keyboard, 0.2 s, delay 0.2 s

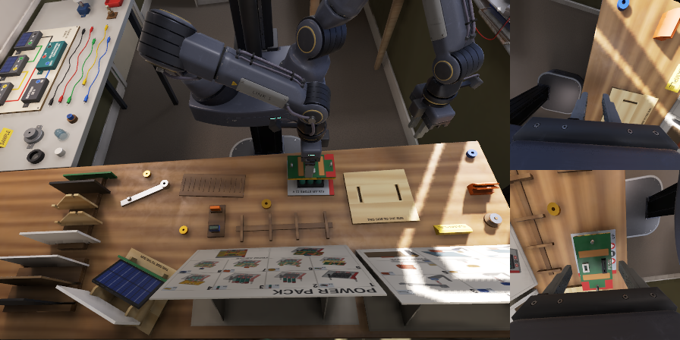R 72 692 417, -1 100 -1, 5 1 100, 88. L 374 678 484, 0 100 0, 17 0 -99, 27. Base. Camera 1659, -10 87 49, 99 11 0

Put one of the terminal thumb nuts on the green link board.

R> a49 r6 w3 e11 x51
